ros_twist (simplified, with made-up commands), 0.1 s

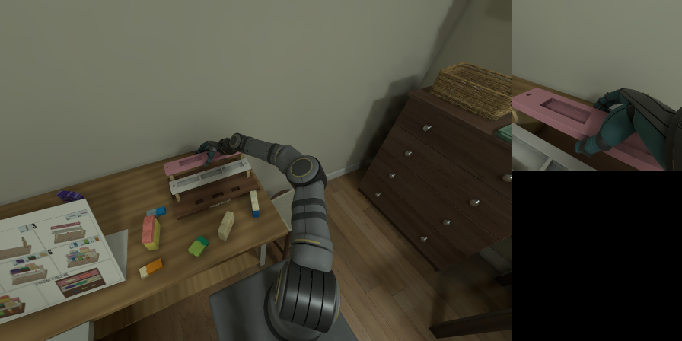R 689 64 104, 7 63 -77, 99 2 11, 62, tips 12 2 105, 20 76 105, 6 76 105. Base. Camera 12 126 735, 61 -28 -74, -41 -91 0

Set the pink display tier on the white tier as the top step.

twist: {linear: {x: -0.002, y: -0.020, z: 0.081}, angular: {x: -0.50, y: -0.25, z: -0.08}}
gripper: {position: 0.040}
thumb: {thumb_x: 0.000, thumb_y: 0.019, thumb_z: 0.000}
index: {index_x: 0.000, index_y: -0.011, index_z: 0.000}
middle: {middle_x: 0.000, middle_y: -0.022, middle_z: 0.000}
cmd_vel: {linear: {x: 0.000, y: 0.000}, angular: {z: 0.00}}
